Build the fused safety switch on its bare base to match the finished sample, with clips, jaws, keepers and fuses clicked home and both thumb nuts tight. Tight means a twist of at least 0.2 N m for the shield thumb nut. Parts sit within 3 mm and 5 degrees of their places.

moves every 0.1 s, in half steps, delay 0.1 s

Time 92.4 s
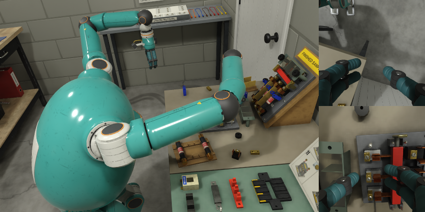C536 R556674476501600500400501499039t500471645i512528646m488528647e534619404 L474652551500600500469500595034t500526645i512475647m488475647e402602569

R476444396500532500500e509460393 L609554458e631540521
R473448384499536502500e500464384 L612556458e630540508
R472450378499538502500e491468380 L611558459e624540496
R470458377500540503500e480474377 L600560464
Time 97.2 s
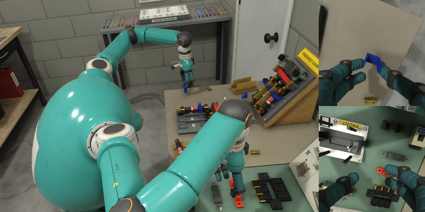C536 R530650362500600500470500595040t500471645i512528646m488528647e478604309 L515673531500600499468501595021t500520645i512480647m488484646e450619570

L527450398
L529462392499498502500e578484450
L531472389
L531486386499498502500
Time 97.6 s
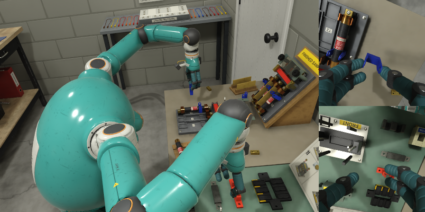C536 R530650362500600500470500595040t500471645i512528646m488528647e478604309 L522663509499600499467501594021t500520645i512480647m488484646e465617561

L531500386
L527522398498498499500
L522540415498498499500
L513548448e528518468
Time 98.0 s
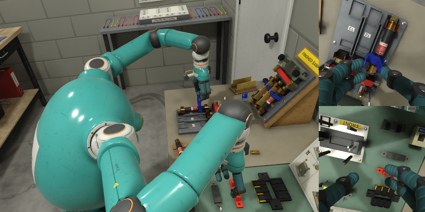C536 R530650361500600500470500595040t500471645i512528646m488528647e478604309 L528665486498600499466501594021t500520645i512480647m488484646e482617547

L506542477
L501522496
L500508500
hold
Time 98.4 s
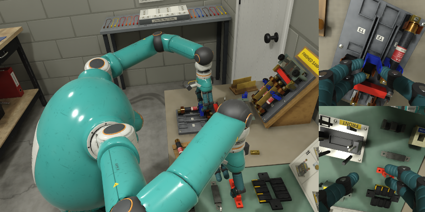C536 R530650362500600500470500595040t500471645i512528646m488528647e478604309 L529672481498600498466501594021t500520645i512480647m488484646e486621542

hold
L499512502
L499522502
L499522502
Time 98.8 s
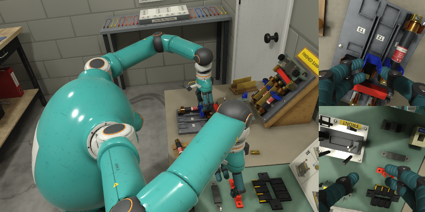C536 R530650361500600500470500595040t500471645i512528646m488528647e478604309 L529673481499600498466501594021t500520645i512480647m488484646e486621542

L500514500
L500510500
L500508500
hold
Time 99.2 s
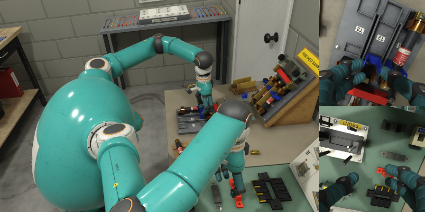C536 R530650361500600500470500595040t500471645i512528646m488528647e478604309 L529677481499600498466501594021t500520645i512480647m488484646e486623542

hold
hold
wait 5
L498500499
L500500497t500498500i500503499
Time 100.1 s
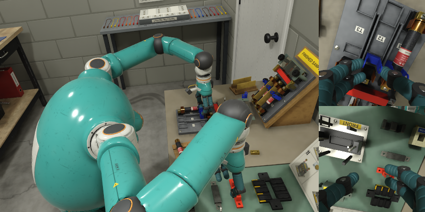C536 R530650362500600500470500595040t500471645i512528646m488528647e478604309 L529677481499600498466501594021t500520645i512480647m488484646e486623542

Lt500501500i500499500
R500496500 L501498498t500502500i500498500m500498500
R500482500500502500500 L500482500
R502466504500504500500 L495464506500502500500t500499500i500502499m500499501
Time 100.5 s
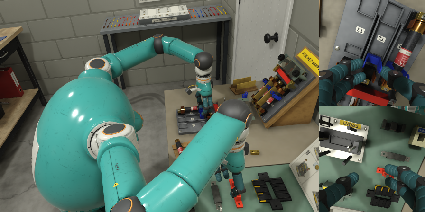C536 R530650362500600500470500595040t500471645i512528646m488528647e478604309 L529677481499600498466501594023t500521645i512479647m488484646e486623542

R512462518500516500500 L475456531500508500500t500488496i500511497m500508498
R524466535500530500500 L455456556500516500500t500475489i500521492m500518493
R536486556500548500500 L438460579500522500500t500498500i500502500m500501500
R546508570498562499500 L427462590500524500500t500508504i500494503m500493503e415474577
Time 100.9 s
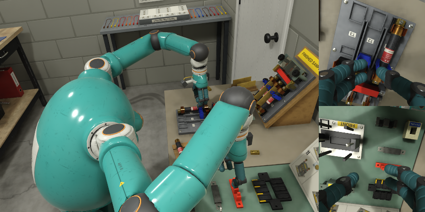C536 R532643365500600501481499598040t500471645i512528646m488528647e484603311 L524669487499600498471501596005t500510641i512488644m488489644e481619548

R551526579498568499500 L422464594500526500500
R552534582500570500500e581504549 L421464596500526500500
R553540580501572498500e574502554 L421466596500528500500
R553546580500574497500e571506556 L421468596502528501500i500499500
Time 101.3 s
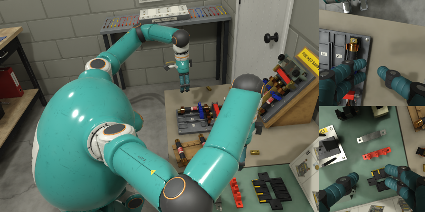C536 R543647382499600500529500596040t500471645i512528646m488528647e502604320 L507661507500600498490501599017t500518645i512483647m488483646e460614564

R550552581498572499500e570514560 L421470596502526501500
R550554581501572498500e565516564 L422472597500526500500
R553558580501572498500e561518569 L421476599500528500500
R553560580501572498500 L420476597502528501500
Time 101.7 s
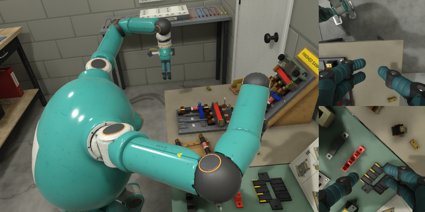C536 R554657399500600500574500567040t500471645i512528646m488528647e518607334 L490654527500600499510501599019t500518645i512482647m488483647e432609572

R551562579501572498500 L423480592502526501500
R549566575500570497500 L432488584500524500500
R545560567500560497500 L449496564500518500500
R536554556501548498500 L466504540502512501500
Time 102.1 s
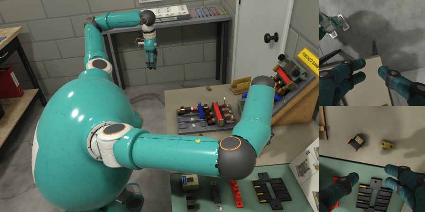C536 R565671417500600500598500520040t500471645i512528646m488528647e529612350 L474650547500600499529501596019t500518645i512482647m488483647e403602569

R525544538501534498500 L484506518502506501500
R515530521500522500500e508506523
R506516509e503498512
Re500498503
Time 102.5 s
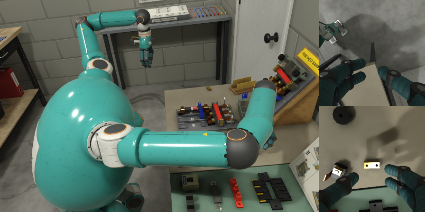C536 R570680425500600500600500495040t500471645i512528646m488528647e534617360 L469651553500600500534500594019t500518645i512482647m488483647e396601566

R500500500501500498500
hold
hold
R499510502
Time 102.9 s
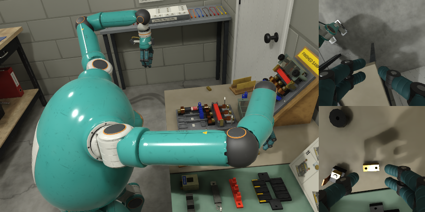C536 R571681426500600500600500492040t500471645i512528646m488528647e534616361 L469651552500600500534500594019t500518645i512482647m488483647e396601566

R495522504
R495532504
R499536502
R500528500
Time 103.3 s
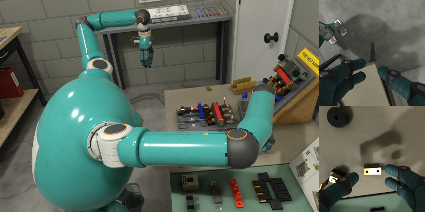C536 R570685426500600500600500492040t500471645i512528646m488528647e534618361 L469651552500600500534500594019t500518645i512482647m488483647e397601566

R500514500
R500506500500498500500
R500502500
hold
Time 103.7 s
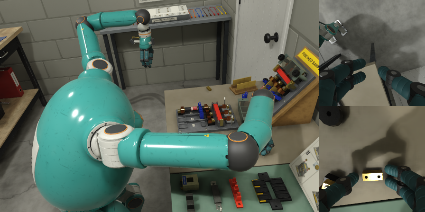C536 R570689426500600500600500492040t500471645i512528646m488528647e534620361 L469651552500600500534500594019t500518645i512482647m488483647e397601566

Rt500504500i500496500m500495500
Rt500505500i500495500m500494500
hold
Rt500505500i500495500m500494500
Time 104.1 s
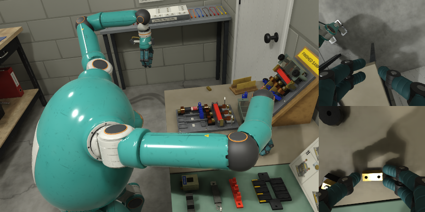C536 R570689426500600500600500493032t500475645i512524646m488524647e534620361 L469651552500600500534500594019t500518645i512482647m488483647e397601566

Rt500502500i500499500m500499500
Rt500503499i500498500m500497499
Rt500504498i500498499m500496498
Rt500505498i500496499m500495498
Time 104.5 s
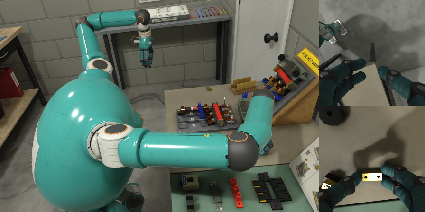C536 R570689426500600500600500493028t500477645i512522646m488522647e534620361 L469651552500600500534500594019t500518645i512482647m488483647e397601566

Rt500504499m500495499
hold
Rt500504499
R499498502t500505499
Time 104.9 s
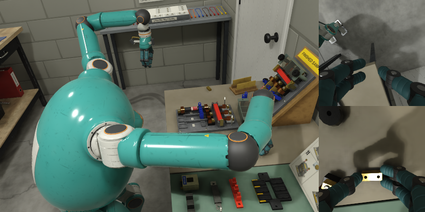C536 R570689426500600500600500493027t500477645i512521646m488521647e534620361 L469651552500600500534500594019t500518645i512482647m488483647e397601566

R496484505
R493464513
R481446533500498500500
R466436554500496500500
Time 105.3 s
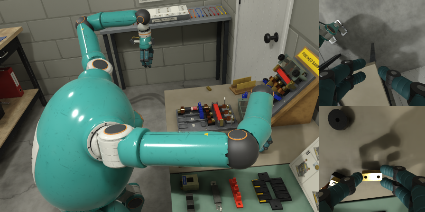C536 R569684428500600500600500493026t500477645i512521646m488521647e534619361 L469651552500600500534500594019t500518645i512482647m488483647e397601566

R453438575500494500500
R447446587502492501500e507472562
R441458595502492501500e506474571
R440468597502492501500
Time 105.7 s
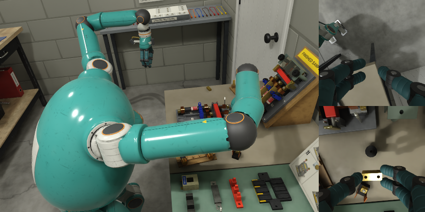C536 R558671445500600501600500498026t500477645i512521646m488521647e535613371 L469651552500600500534500594019t500518645i512482647m488483647e397601566

R443486589500492500500
R451500578502494501500
R468518551502496501500
R484528525
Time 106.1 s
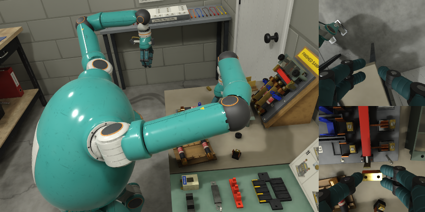C536 R546669463499600501600501503026t500477645i512521646m488521647e536611387 L469651552500600500534500594019t500518645i512482647m488483647e397601566

R495522506
hold
hold
hold
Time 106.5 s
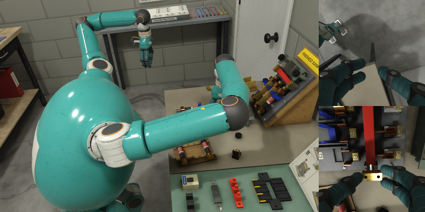C536 R545673464499600501600501503026t500477645i512521646m488521647e536614389 L469651552500600500534500594019t500518645i512482647m488483647e397601566

R498508503
R495516504
R496520502
R500518500
R500516500
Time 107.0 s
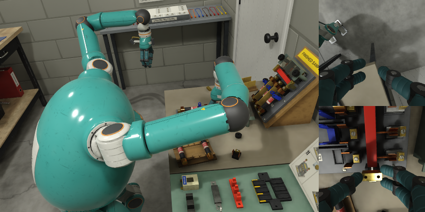C536 R545675465499600501600501503026t500477645i512521646m488521647e536615390 L469651552500600500534500594019t500518645i512482647m488483647e397601566

R500510500
hold
hold
hold
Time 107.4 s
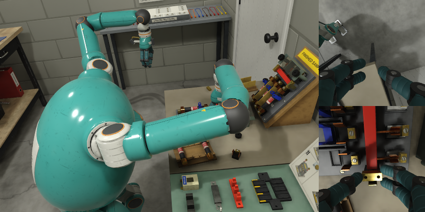C536 R545678465499600501600501503026t500477645i512521646m488521647e537616390 L469651552500600500534500594019t500518645i512482647m488483647e397601566

Rt500502500i500499500m500498500
Rt500499500i500499500m500499500
Rt500499500i500502500m500501500
R500502500t500497500i500503500m500503500
Ri500504500
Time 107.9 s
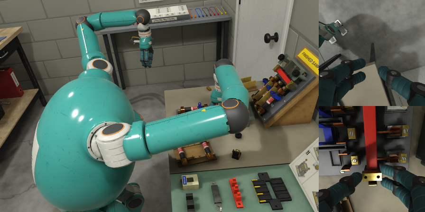C536 R545678465499600501600501503028t500476645i512522646m488522647e537616390 L469651552500600500534500594019t500518645i512482647m488483647e397601566

hold
Rm500503500
hold
R500492500t500499500e499490502
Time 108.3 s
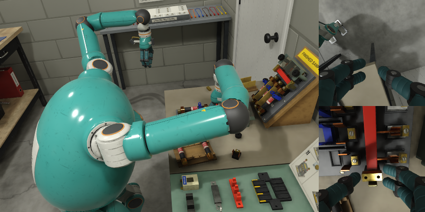C536 R545678465499600501600501503034t500474646i512525646m488525647e537616390 L469651552500600500534500594019t500518645i512482647m488483647e397601566

R500478500e497482500
R500472500m500500499
R500476500
R507486500t500503499i500498499m500497499
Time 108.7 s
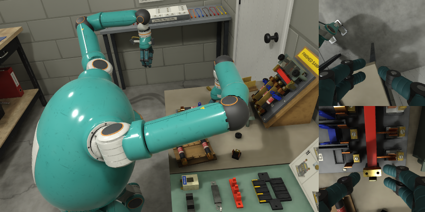C536 R545674465499600502600501503036t500473646i512525646m488526647e536614390 L469651552500600500534500594019t500518645i512482647m488483647e397601566

R519494501t500508498i500495499m500494499
R525500503t500503499i500498500m500498500
R526502502498500499500t500508498i500494499m500494499
R520506502t500496501i500502501m500502501
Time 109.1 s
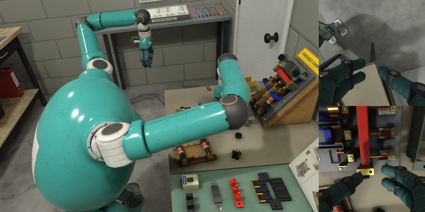C536 R549673465499600501600501503027t500478644i512522646m488523646e536613390 L469651552500600500534500594019t500518645i512482647m488483647e397601566

R509516501
R503520500
R500516500t500498501m500503501
Rm500502500
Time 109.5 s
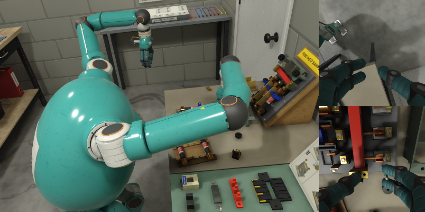C536 R551676465500600501600500503032t500475645i512524647m488524647e536615391 L469651552500600500534500594019t500518645i512482647m488483647e397601566

hold
hold
R500508500m500501500
R500514500
R502520501
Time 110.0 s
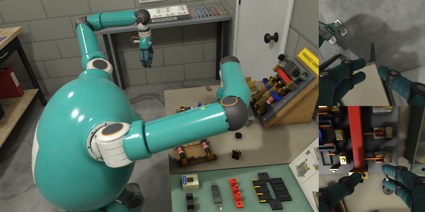C536 R550676465500600501600500503032t500475645i512524647m488525647e536615391 L469651552500600500534500594019t500518645i512482647m488483647e397601566

R502524501t500499501 L502500501
R503530500t500498501
R503534500
R503536500t500497502m500499500
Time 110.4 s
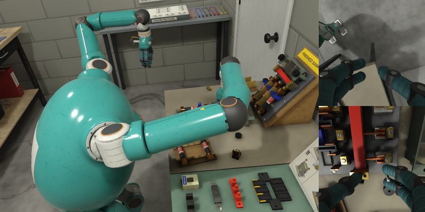C536 R550676465499600501600501503031t500476644i512524647m488526647e536616391 L469651552500600500534500594019t500518645i512482647m488483647e397601566

R503536500
R504536501t500496504
R504534501t500495504
R503502502500500500500t500493504i500501500 L503502502
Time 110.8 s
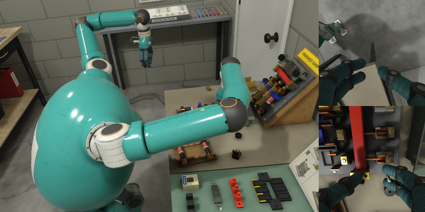C536 R550677465498600501600502503030t500477643i512524647m488525647e536617391 L469651552500600500534500594019t500518645i512482647m488483647e397601566

hold
Rt500492503m500501500
Ri500501500m500501500 L500498500
hold
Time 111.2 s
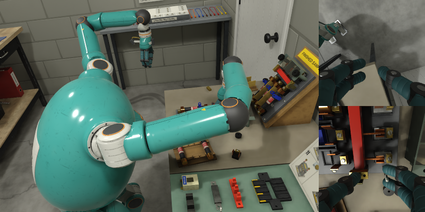C536 R551676465496600501600504504034t500474646i512525647m488525647e536617391 L469651553500600500534500594019t500518645i512482647m488483647e396601566

hold
R500506500
R500504500
R500502500t500495501
R500500500t500495500
R498502499t500497500i500499500m500499500
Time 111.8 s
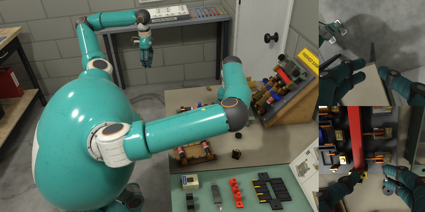C536 R551676465498600501600502504035t500473647i512525647m488525647e536616391 L469651553500600500534500594019t500518645i512482647m488483647e397601566

R498502499498502496500t500499499
R498502499499502494500t500501499
Rt500502499
Rt500502500
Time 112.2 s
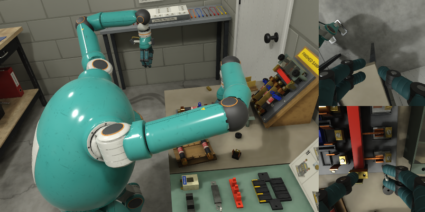C536 R551676465500600501600500503037t500470646i512525647m488525647e536616391 L469651553500600500534500594019t500518645i512482647m488483647e396601566

Rt500503500
Rt500504500
R500492500t500504499
R500470500t500504499
R494458501t500500499i500501500m500501500
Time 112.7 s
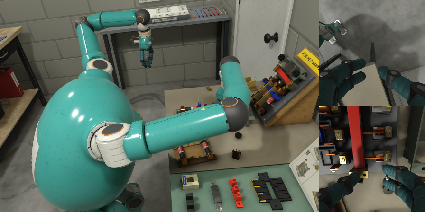C536 R551675465500600501600500503034t500473646i512525647m488525647e536616391 L469651553500600500534500594019t500518645i512482647m488483647e397601566

R483468500
R474494498497500500500t500498500
R471520499i500501500m500501500
R478530499
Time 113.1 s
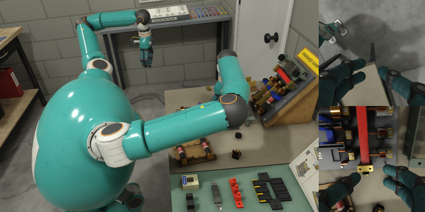C536 R548669465500600501600500503034t500474645i512525647m488525647e536613391 L469651553500600500534500594019t500518645i512482647m488483647e397601566

R488518499
hold
hold
hold
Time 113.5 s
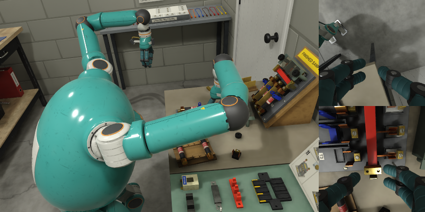C536 R544673465500600500600500503035t500473645i512526647m488526647e536614390 L469651553500600500534500594019t500518645i512482647m488483647e397601566

R502504501
R502510501503500500500
R499518502
R500522500e501506498
R500520500e500502500
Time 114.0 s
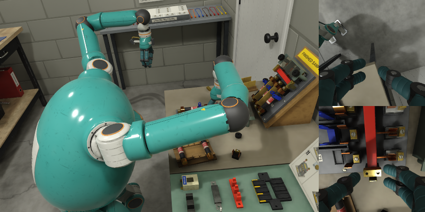C536 R545675465500600501600500502035t500473645i512526647m488526647e536615390 L469651553500600500534500594019t500518645i512482647m488483647e397601566

R500512500
hold
hold
Rt500503500i500495500m500496500
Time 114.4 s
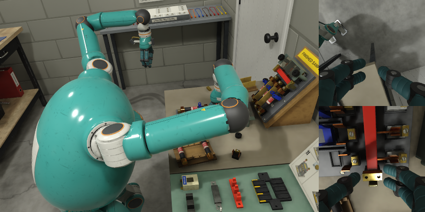C536 R545678465500600501600500503035t500473645i512526647m488526647e536616390 L469651553500600500534500594019t500518645i512482647m488483647e397601566

Rt500504500m500495500
Rt500504500i500495500m500495500
Rt500504501i500496500m500499500
Rt500501500i500499499m500498499
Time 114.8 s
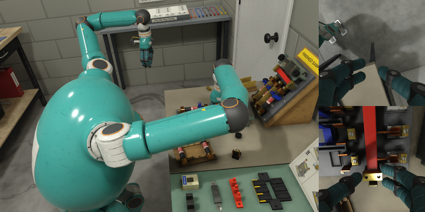C536 R545678465500600501600500503028t500477645i512522647m488523647e536616390 L469651553500600500534500594019t500518645i512482647m488483647e397601566

hold
Rt500502499i500497499m500495499
hold
R500498500i500498500
R499496502
R499494502m500497499
hold
